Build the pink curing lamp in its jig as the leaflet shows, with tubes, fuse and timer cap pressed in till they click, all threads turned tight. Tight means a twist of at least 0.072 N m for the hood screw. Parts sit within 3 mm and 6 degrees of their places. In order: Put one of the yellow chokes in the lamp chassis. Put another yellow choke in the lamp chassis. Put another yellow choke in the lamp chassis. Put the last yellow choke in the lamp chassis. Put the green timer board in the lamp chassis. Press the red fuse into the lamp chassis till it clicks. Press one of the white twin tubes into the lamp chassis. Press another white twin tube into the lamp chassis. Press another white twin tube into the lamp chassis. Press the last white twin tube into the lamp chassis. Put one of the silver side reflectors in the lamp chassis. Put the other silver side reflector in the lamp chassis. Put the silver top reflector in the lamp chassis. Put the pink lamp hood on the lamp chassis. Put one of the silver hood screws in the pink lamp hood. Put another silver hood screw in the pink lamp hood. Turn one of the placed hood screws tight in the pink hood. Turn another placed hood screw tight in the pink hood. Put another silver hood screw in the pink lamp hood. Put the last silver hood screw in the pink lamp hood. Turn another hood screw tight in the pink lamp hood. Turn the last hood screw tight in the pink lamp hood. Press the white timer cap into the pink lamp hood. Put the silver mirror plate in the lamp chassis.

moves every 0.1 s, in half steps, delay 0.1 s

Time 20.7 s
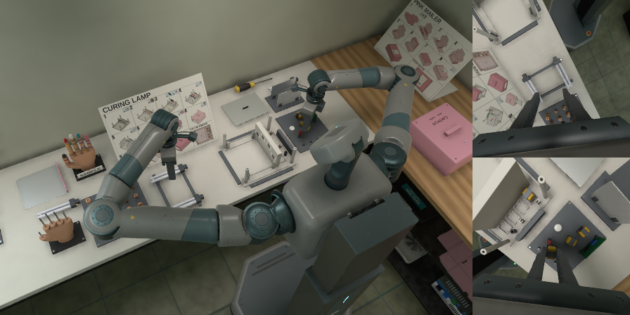C555 R584845531500600500531500595025e667785548 L458820460500600500514500401060e424766383

R398504428499408501500e368506528
R398510428499410501500
R405512432499414501500
R421518444500428503500
R440524456500444503500
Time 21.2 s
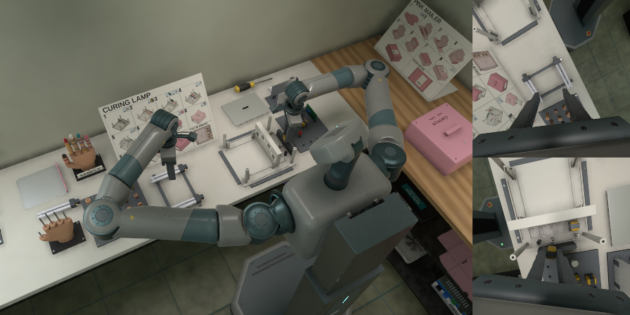C555 R563848517500600500467500594025e639787553 L458821460500600500514500401060e424767383

R464530472499466501500
R484532485500482500500
R497522494
R501512499
hold
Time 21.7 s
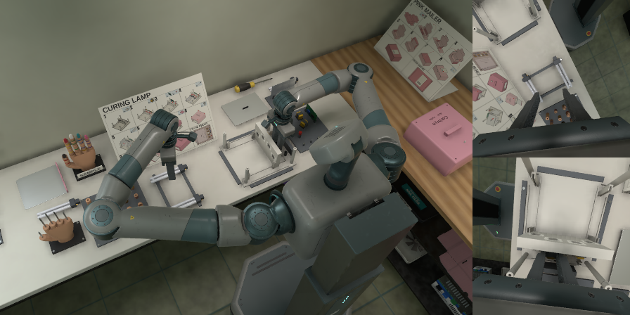C555 R558853513500600500452500588025e633791553 L458820460500600500514500401060e424767383

hold
hold
hold
R501502499
R503506500
R503510500
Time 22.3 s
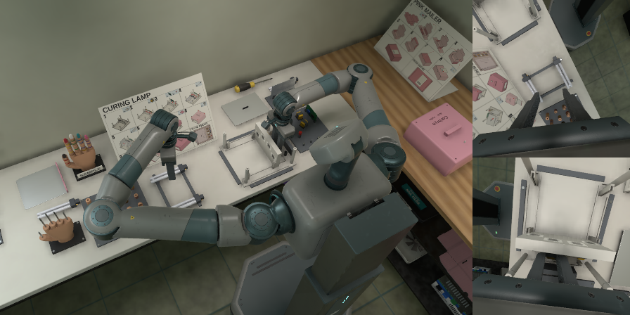C555 R558854513500600500452500588025e633791552 L458820460500600500514500401060e424767383

R503512500
R501512499
R501512499
R503512500
R503512500
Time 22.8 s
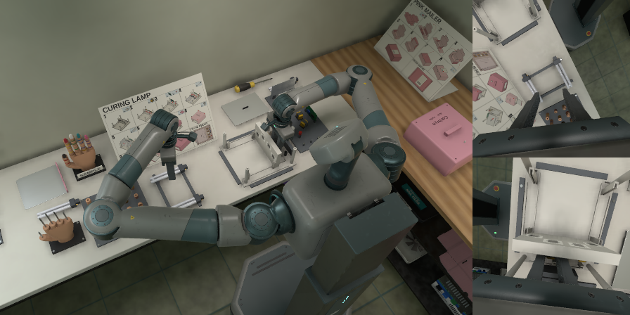C555 R558857513500600500452500588025e633793552 L458820460500600500514500401060e424767383

R503512500
R501510499
R501506499
R501502499
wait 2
R501498499
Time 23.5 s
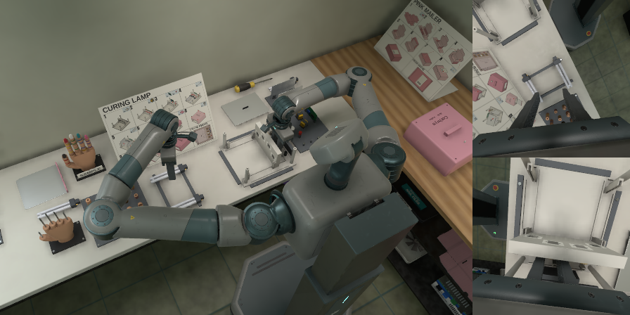C555 R558859513500600500452500588025e633794552 L458821460500600500514500401060e424767383

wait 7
R501498499500500500510
R501498499500500500505
hold
hold
hold
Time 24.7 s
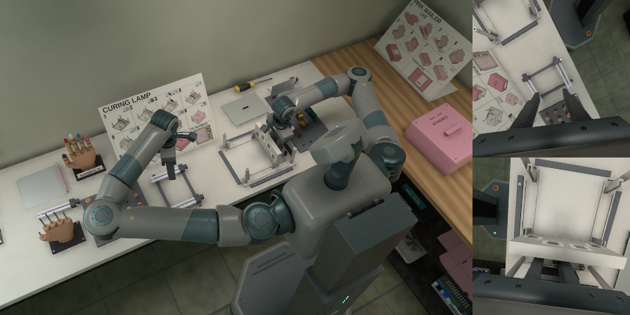C555 R558859513501600500452500588030e633794552 L458820460500600500514500401060e424767383

hold
R503484500
R503468500500502503500
R506452505500506503500
R512452511500512500500
R520462529500526500500
R529474546500542500500
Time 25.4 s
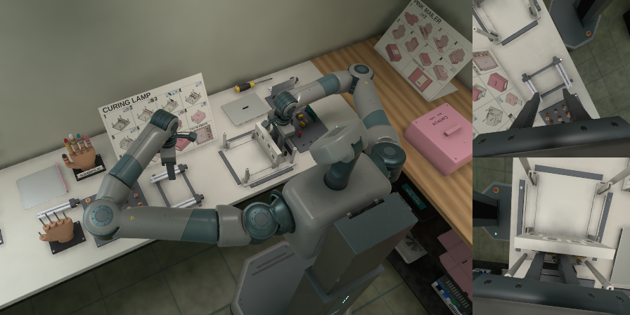C555 R559852514500600500456500590030e635790553 L458820460500600500514500401060e424767383

R542484566500560500500
R553484581500576500520
R559484593500586500500
R562484598500590500500
R561484600500592500500e582482488
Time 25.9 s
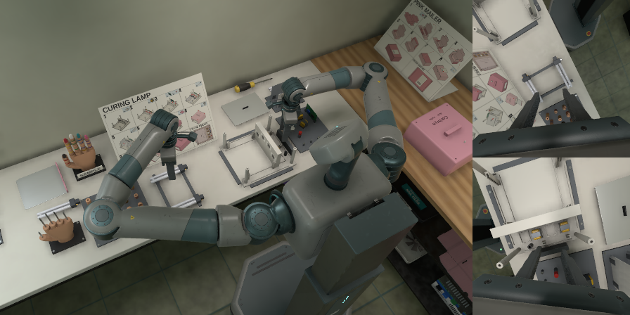C555 R569848532500600500512500599050e652788552 L458820460500600500514500401060e424767383

R561484600500592500500e573486486
R561482600501592499500e565488486
R560482597501590499500e556488486
R556486587501582499500
R547486576501570501500
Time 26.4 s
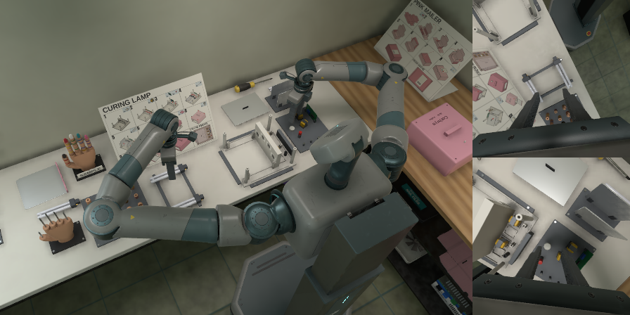C555 R582845554500600499572501569050e667785549 L458821460500600500514500401060e424767383

R535488557501552501500
R526492540503538500500
R516496521501520499500
hold
R501498501500502500500
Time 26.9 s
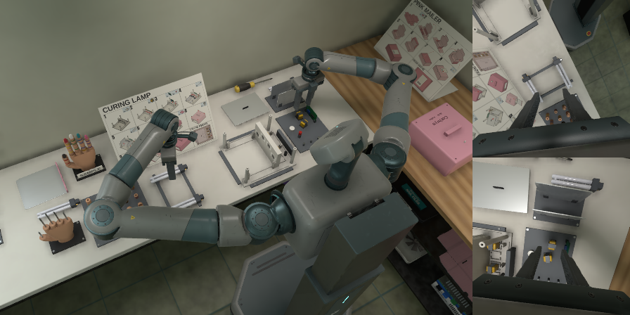C555 R587843562500600500588500547050e671784547 L458820460500600500514500401060e424767383

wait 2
R501498499
hold
R501508499500498500486
R501524499500496500500
R503544497500494500500
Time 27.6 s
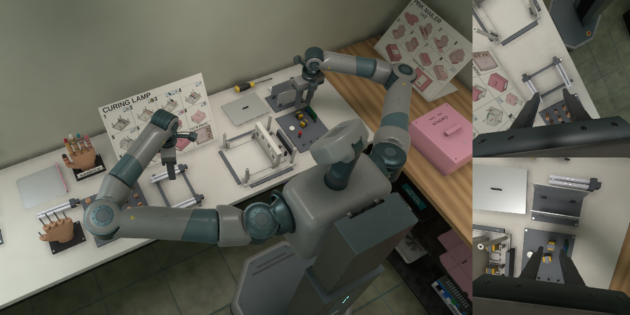C555 R587846563500600500588500548036e671785547 L458820460500600500514500401060e424767383

R503556497501492499500
R503556497
R500550497500494500500
R501540499
R501534499
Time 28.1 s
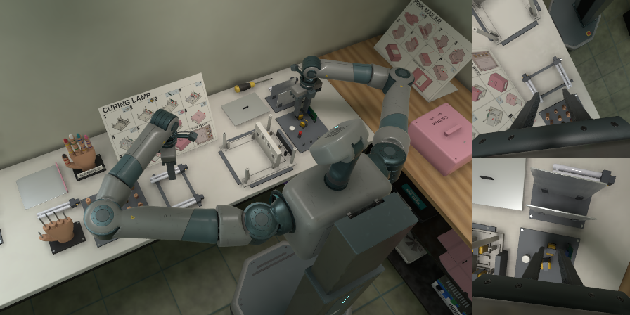C555 R587856562500600500586500552036e671790547 L458820460500600500514500401060e424767383

R501524499501500501500
R501514499
hold
hold
hold
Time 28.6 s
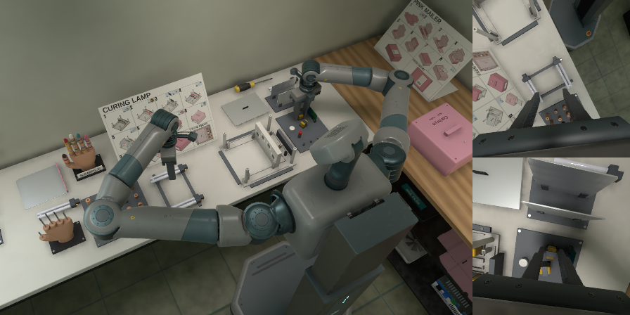C555 R587859562500600500586500552036e671792546 L458820460500600500514500401060e424767383

R501498499500500500464
hold
hold
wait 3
R501480499
R501462499
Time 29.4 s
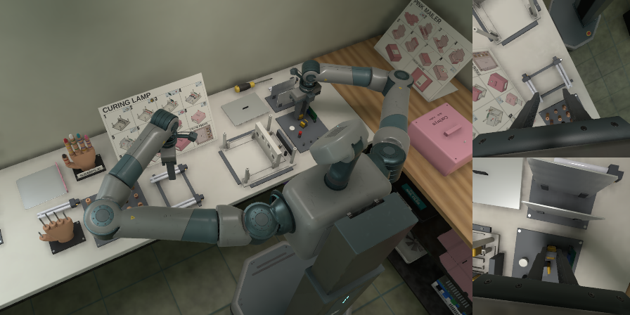C555 R587858562500600500586500552025e671792546 L458820460500600500514500401060e424767383

R498442496500496500500
R494438489500490500500
R484446479500480500500
R476464470500468500500e475480509
R461480453500450500500
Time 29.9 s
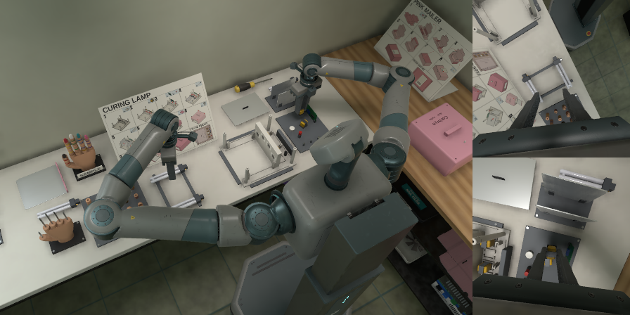C555 R585848560500600500580500560025e669787548 L458820460500600500514500401060e424767383

R451490438500434500500
R438494423500420500500
R432494418500412500500
R427496414500406500500
R429496412500406500500
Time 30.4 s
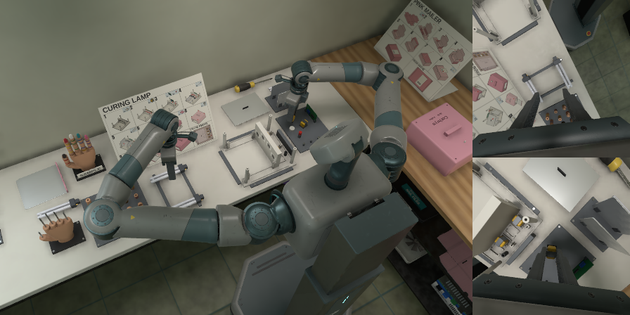C555 R572847544500600501533499594025e656786551 L458820460500600500514500401060e424767383

R429498412499406501500e410498512
R432498415499408501500
R438500423499418501500
R449504434500430500500
R461512451500448500500
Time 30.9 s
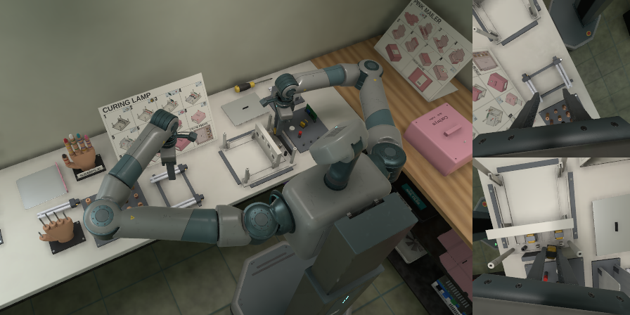C555 R556847526500600501465499594025e638786553 L458820460500600500514500401060e424767383

R475520466500462500500
R485530481499478501500
R494534489
R498524496
R501512499
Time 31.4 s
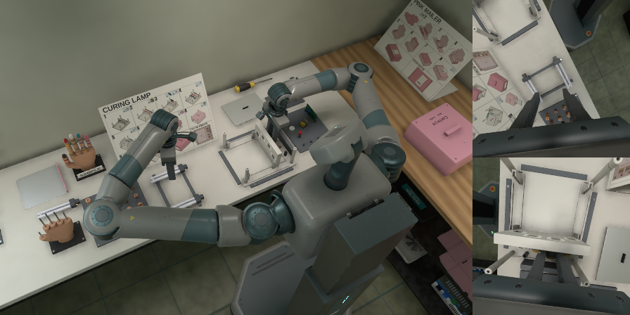C555 R553853522500600500453500588025e633790553 L458820460500600500514500401060e424767383

R501502499500500500500
hold
hold
hold
R503502500
R503506500
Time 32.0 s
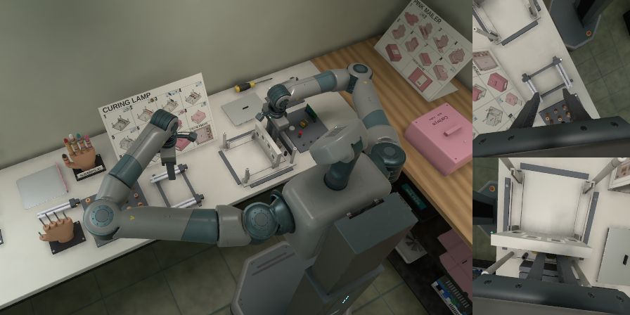C555 R553854522500600500453500588025e633791553 L458820460500600500514500401060e424767383

R503510500
R503512500
R503512500
R503512500
R503510500
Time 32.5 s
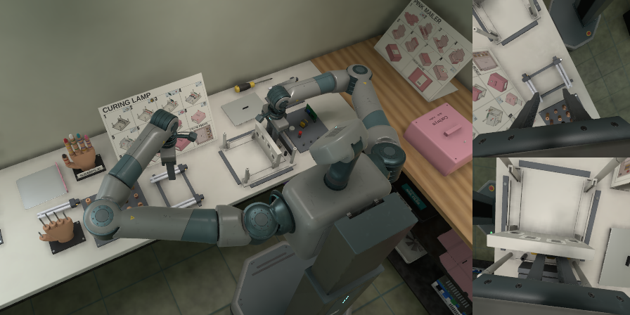C555 R553857522500600500453500588025e633793552 L458820460500600500514500401060e424767383

R501512499
R501512499
R503512497
R501508499500498500500
R501502499
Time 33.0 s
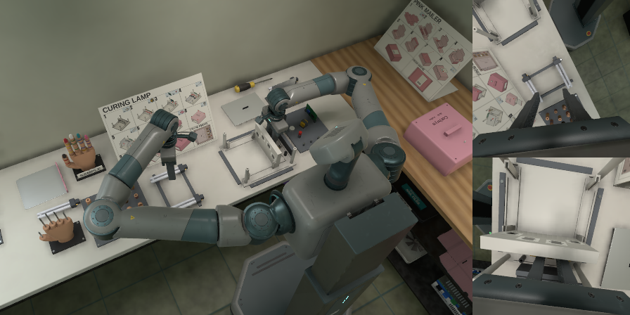C555 R553859522500600500453500588025e633794552 L458820460500600500514500401060e424767383

hold
hold
R503498500
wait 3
R501498499500500500510
R501498499500500500505
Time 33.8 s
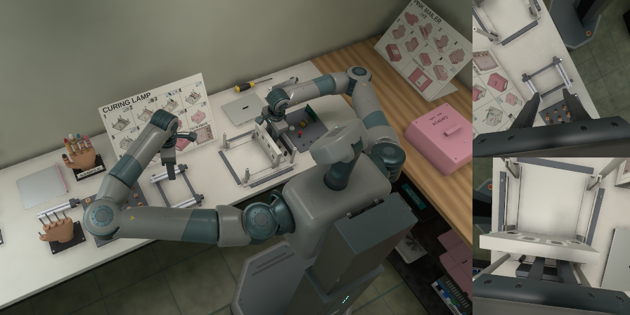C555 R553859523500600500452500588035e633794552 L458820460500600500514500401060e424767383

hold
hold
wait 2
R503482500
R503466500
R509454502
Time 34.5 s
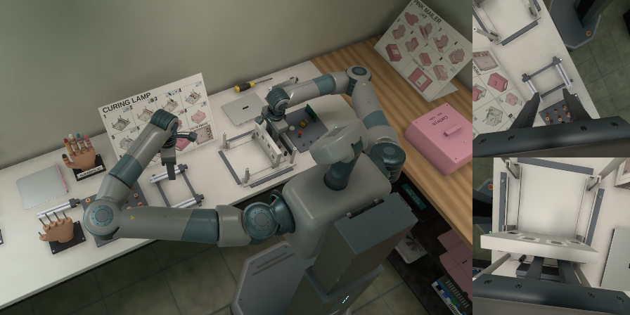C555 R553857523500600500452500588030e633793552 L458820460500600500514500401060e424767383

R517454508500498500500
R536464525500494500500
R557478542500490500520
R583488560500486500500
R603492574500484500500
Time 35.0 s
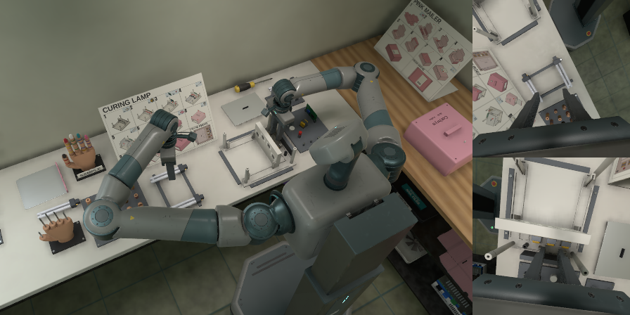C555 R561850529500600500448500585050e643789553 L458821460500600500514500401060e424767383

R615492582500482500500
R618492585500480500500
R609492579500482500500e616486471
R596492570501484499500e599484472
R573494554501488499500
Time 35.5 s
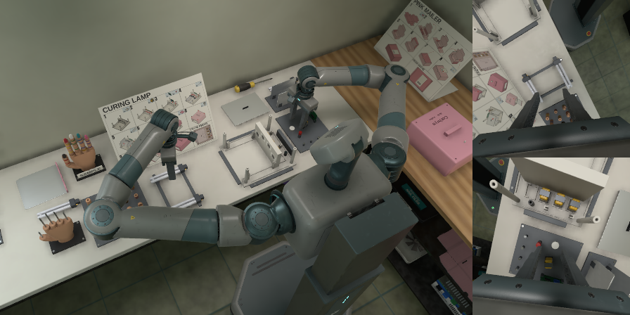C555 R587849548500600500436500577050e670786547 L458820460500600500514500401060e424766383

R551496536501492499500
R528496520
hold
hold
hold
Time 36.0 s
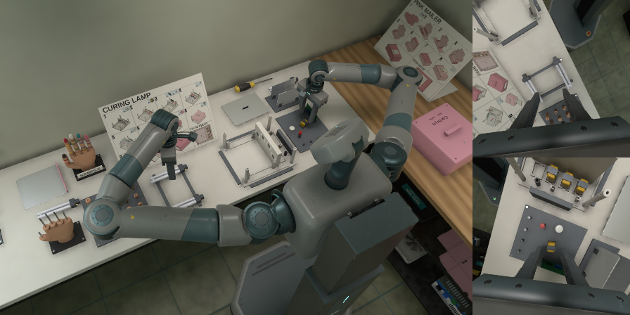C555 R591848551500600500434500575050e676785545 L458820460500600500514500401060e424766383

R500516497500494500486
R500534497500488500500
R500544497500488500500
R501544499
R501538499
R501534499
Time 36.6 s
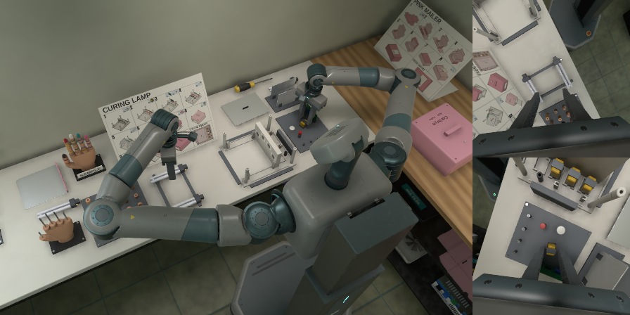C555 R591857551500600500430500571036e676789545 L458820460500600500514500401060e424766383

R501520499
hold
hold
hold
R501498499500498500464
hold
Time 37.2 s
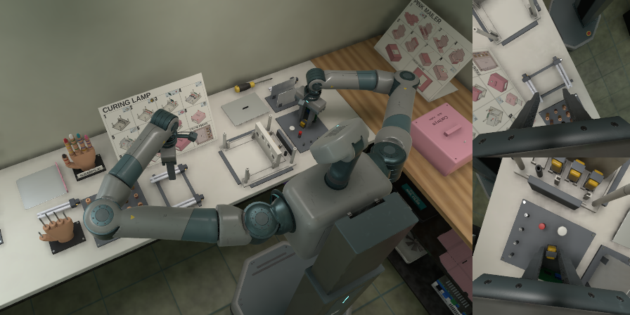C555 R591859551500600500430500571036e676791545 L458820460500600500514500401060e424766383

hold
hold
hold
hold
hold
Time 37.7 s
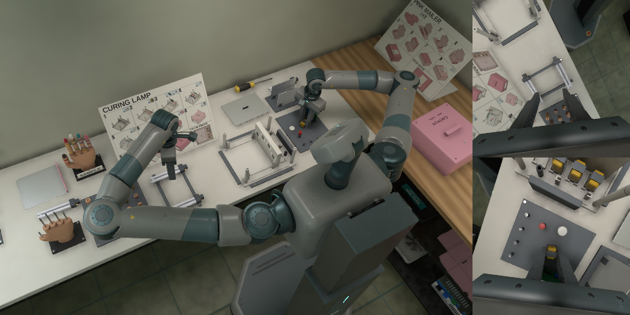C555 R591859551500600500429500570025e676791545 L458820460500600500514500401060e424766383

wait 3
R501480499
R500460497
R493442493501502501500
R484438482500504500500
R468442467500508500500
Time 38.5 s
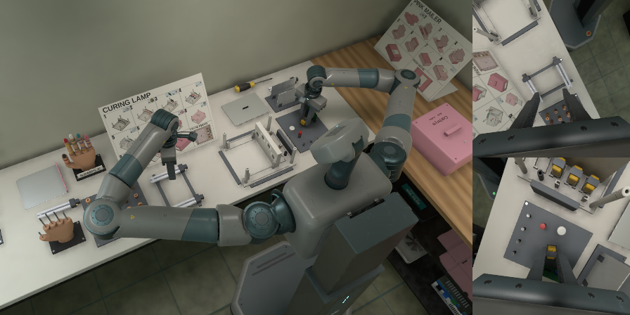C555 R590852550500600500430500571025e675787545 L458820460500600500514500401060e424766383

R454452455500510500500
R451468450500510500500e446482521
R450482445500510500500
R445490430500512500500
R436490411500516500500
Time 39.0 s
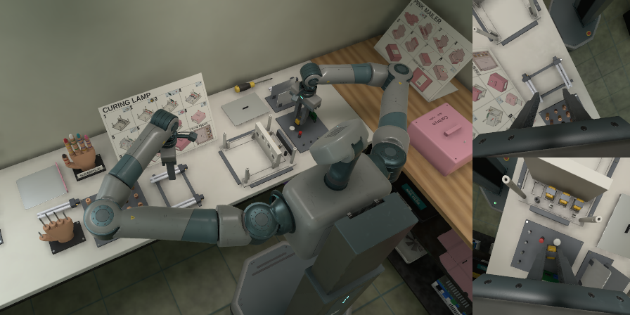C555 R580845540500600500435500576025e664784549 L458820460500600500514500401060e424767383

R430492387500520500500
R433494372499522501500
R444494375499520501500
R457494387499518501500
R474496413499514501500
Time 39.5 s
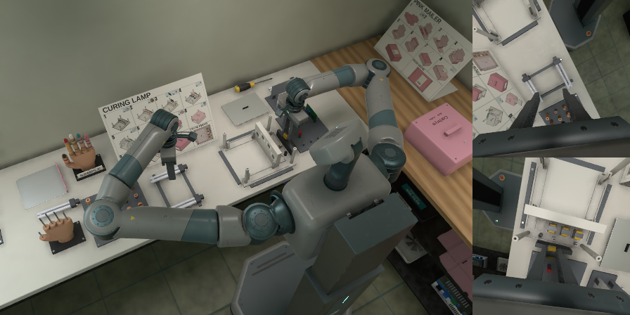C555 R566844515500600501447499585025e641785553 L458821460500600500514500401060e424767383

R485502437497510500500
R493522455497506500500
R496542466
R498552479500504500500
R500546489
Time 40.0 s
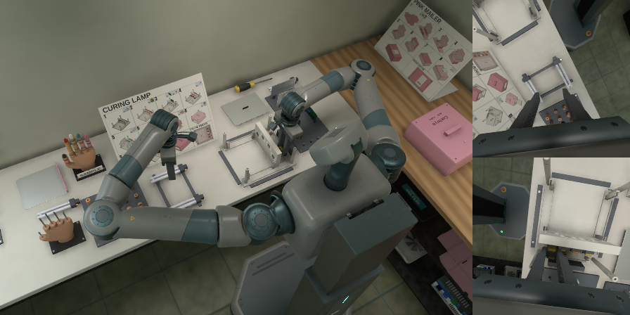C555 R563850504500600500452500588025e632789553 L458820460500600500514500401060e424767383

R501530496
hold
hold
hold
hold
R501502499
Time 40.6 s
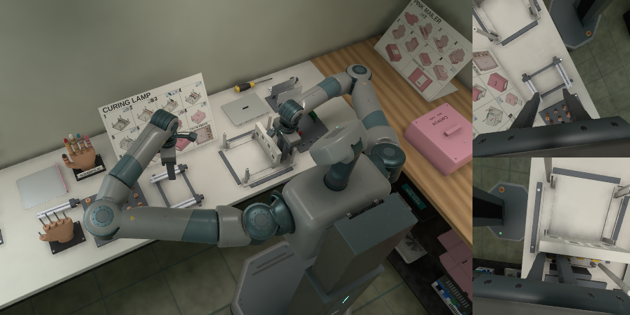C555 R563854504500600500453500588025e632792552 L458820460500600500514500401060e424767383

R501506499
R501510499
R503512500
R504512498
R504512498e504506498
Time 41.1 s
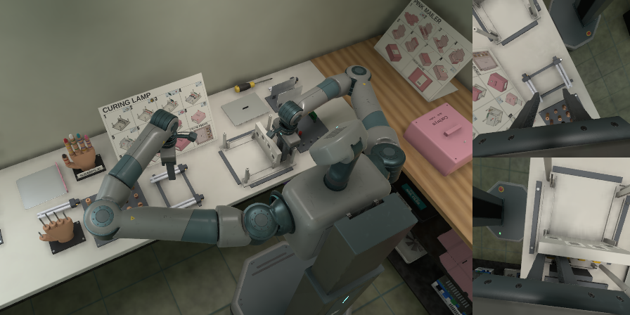C555 R563856504500600500453500588025e632794552 L458820460500600500514500401060e424767383

R503512500e506504500
R501512499e503504500
R501512499
R501510499
hold
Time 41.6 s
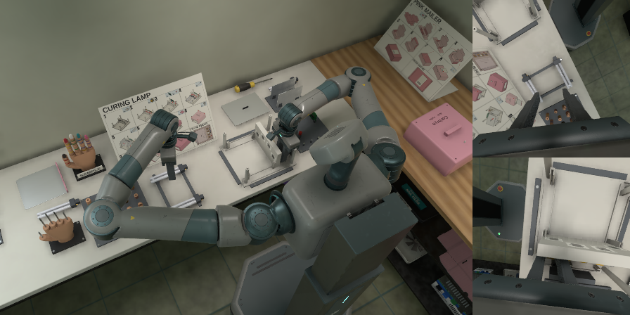C555 R563859504500600500453500588025e633795552 L458821460500600500514500401060e424767383

hold
hold
R503502500501500501510
R503502500501500501505
hold
hold
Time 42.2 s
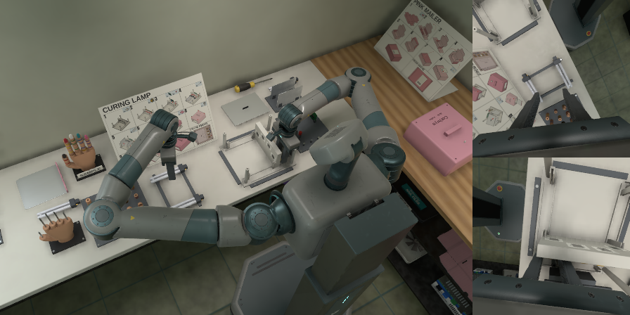C555 R563860504500600501453499588030e633795552 L458821460500600500514500401060e424767383

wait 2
R501482499
R503464500
R502448504500504500500
R502448515500510500500
R500458541500526500500
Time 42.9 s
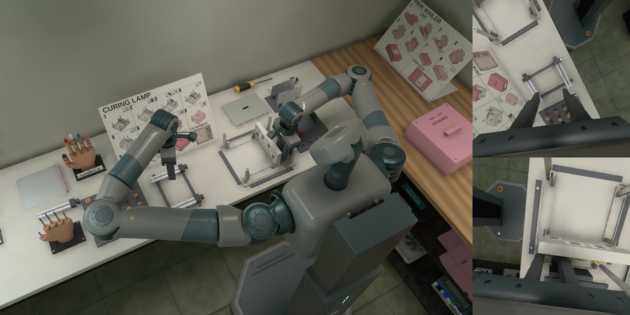C555 R563853505500600501454499589030e633791553 L458820460500600500514500401060e424767383

R501468566500542500500
R506478593499562501500
R513480613499578501506
R525482624500588500500
R536482623500592500500e576482494
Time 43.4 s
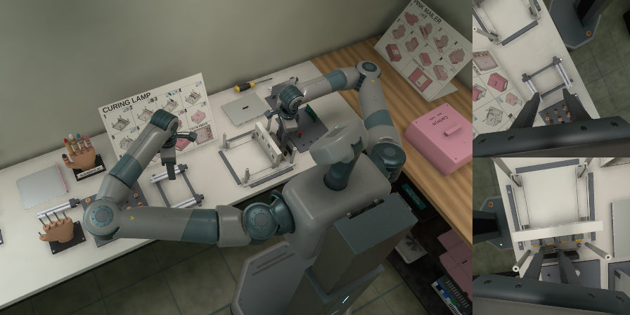C555 R564847525500600500499500600036e645787553 L458820460500600500514500401060e424767383

R550484617503592500500
R561484611501592501500
R575484605503592500500
R584484597500590500500
R588486584501582499500
